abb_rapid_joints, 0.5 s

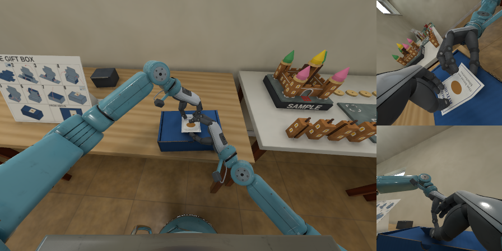R joints 5 23 -33 118 67 3 -17, 457 -15 920, 50 81 -31, 63 -10 77, 35, tips 9 20 124, 21 70 125, 4 70 125. L joints 71 14 -55 80 74 -76 -31, 538 -8 898, 0 -1 -100, -14 99 -1, 24, tips 16 -26 125, 22 -66 126, 5 -65 125. Torso joints 254. Base. Head 0 52. Camera 164 0 1301, 62 0 -78, 0 -100 0
T_ROB_R: MoveAbsJ [5.5,22.6,-33.1,117.7,67.5,3.1,-16.7], vmax, fine, tool0;
T_ROB_R: g_MoveTo 34.6;
T_ROB_R: Set_thumb [9.5,19.9,124.1];
T_ROB_R: Set_index [21.4,69.6,125.2];
T_ROB_R: Set_middle [4.3,69.5,125.5];
T_ROB_L: MoveAbsJ [70.5,14.2,-54.6,79.6,74.2,-76.1,-30.6], vmax, fine, tool0;
T_ROB_L: g_MoveTo 24.2;
T_ROB_L: Set_thumb [15.8,-26.3,124.6];
T_ROB_L: Set_index [21.8,-65.8,126.0];
T_ROB_L: Set_middle [4.5,-65.1,125.4];
Set_torso [253.5];
Set_base [0.0,0.0,0.0];
Set_head [0.1,51.6];

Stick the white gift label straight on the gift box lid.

T_ROB_R: MoveAbsJ [2.5,22.0,-31.7,120.1,67.0,1.4,-17.3], vmax, fine, tool0;
T_ROB_R: g_MoveTo 30.5;
T_ROB_R: Set_thumb [15.5,24.7,124.2];
T_ROB_R: Set_index [21.4,69.7,125.2];
T_ROB_R: Set_middle [4.4,69.0,125.4];
T_ROB_L: MoveAbsJ [70.1,14.0,-55.3,78.2,73.4,-75.8,-31.4], vmax, fine, tool0;
T_ROB_L: g_MoveTo 22.9;
T_ROB_L: Set_thumb [13.3,-29.2,124.8];
T_ROB_L: Set_index [20.6,-67.1,126.1];
T_ROB_L: Set_middle [3.4,-68.0,127.4];
Set_base [0.0,0.2,0.0];
